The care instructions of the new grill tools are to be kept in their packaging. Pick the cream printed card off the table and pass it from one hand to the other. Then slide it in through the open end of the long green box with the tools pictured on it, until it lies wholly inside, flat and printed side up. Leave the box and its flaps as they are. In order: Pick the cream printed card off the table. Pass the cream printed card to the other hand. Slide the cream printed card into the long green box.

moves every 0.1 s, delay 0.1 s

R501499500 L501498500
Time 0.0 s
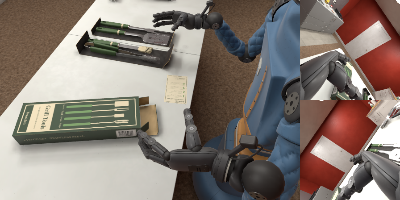C550 R514638468422497438438509578096t517487622i529606624m506607625r482607621e622692486 L509612323459508591588476541096t517513622i529394624m506393625r482393621e578677291

R502501498504499500500t500506502i499494501m500494500r501494500
R504505494510497501500t500511502i499489501m500488500r501488500 L502499501
R506508492514495501500t500512501i499489501m500488500r501488500 L502499501
R507509491516494501500t500512500i499488500m500488500r501489500
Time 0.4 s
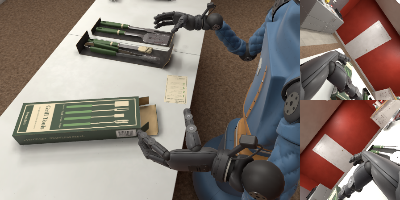C550 R515640466424503435435501576086t517495624i528597625m506599625r483598621e624691489 L509612323460508591588476541096t517513622i529394624m506393625r482393621e578677291

R507509489517494501500t500510500i499488500m500488500r501488500
R507509489517494501500t500511500i499489500m500488500r501488500
R506509490517494501500t500513500i499489500m500488500r501488500
R506509490517495501500t500511500i499488500m500488500r501488500
